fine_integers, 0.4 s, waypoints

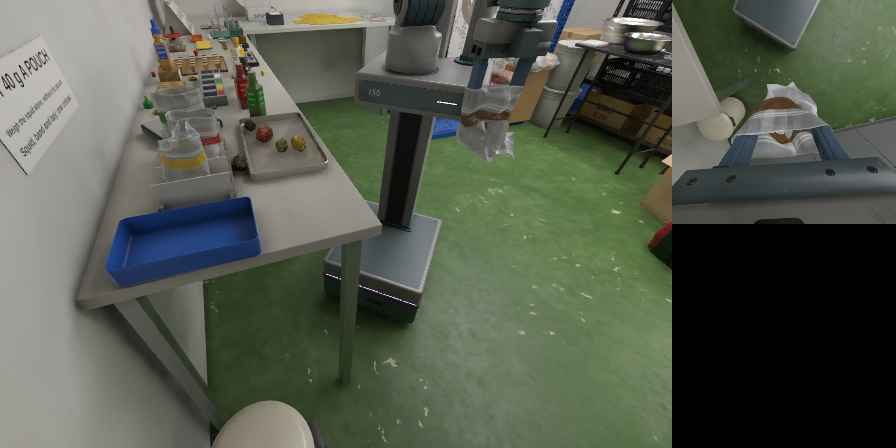R 404 222 1042, 0 0 -100, -55 83 0, 66. Base. Camera 1029 191 1236, -69 -30 -66, -40 92 0
40381,22193,104208,9106,-30059,-16,6565,0,0,0

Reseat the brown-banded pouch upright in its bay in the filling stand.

40379,15820,105550,6609,-30764,47,6725,-1,0,3
